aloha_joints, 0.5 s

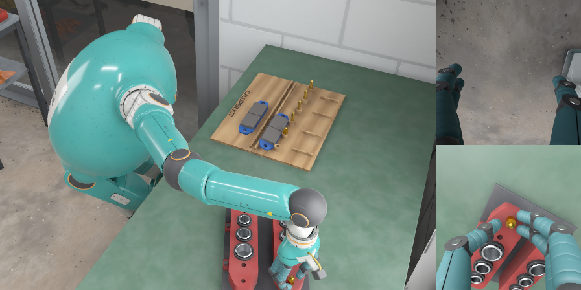R joints 88 106 -48 43 95 -104 123, 403 -730 921, 0 0 -100, -93 -37 0, 21, tips 0 -18 145, 12 20 147, -12 19 146. L joints 11 37 -45 65 -164 26 -46, 85 354 217, 0 1 -100, 0 -100 -1, 126, tips 0 75 145, 12 -74 147, -12 -74 147. Torso joints 310. Base. Camera 191 -1252 1812, 7 73 -68, 100 -10 0
[0.195, 0.651, -0.790, 1.141, -2.862, 0.457, -0.806, 1.00, 0.000, 0.075, 0.145, 0.012, -0.074, 0.147, -0.012, -0.074, 0.147, 1.533, 1.848, -0.841, 0.750, 1.660, -1.814, 2.145, 0.17, 0.000, -0.018, 0.145, 0.012, 0.020, 0.147, -0.012, 0.019, 0.146, 0.310, 0.000, 0.000, 0.000]

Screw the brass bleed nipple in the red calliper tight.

[0.195, 0.651, -0.790, 1.141, -2.862, 0.457, -0.806, 1.00, 0.000, 0.075, 0.145, 0.012, -0.074, 0.147, -0.012, -0.074, 0.147, 1.468, 1.864, -0.796, 0.773, 1.686, -1.806, 0.980, 0.17, 0.000, -0.019, 0.145, 0.012, 0.019, 0.147, -0.012, 0.019, 0.146, 0.310, 0.000, 0.000, 0.000]
